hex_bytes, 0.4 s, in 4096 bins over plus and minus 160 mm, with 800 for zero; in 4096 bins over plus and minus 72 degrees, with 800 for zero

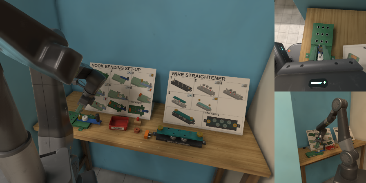R -318 574 795, -54 84 3, 6 0 100, 15. Base. Camera 659, 1 50 87, 100 -1 0

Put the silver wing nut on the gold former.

8007FC8458027FE7FAFFF800800800
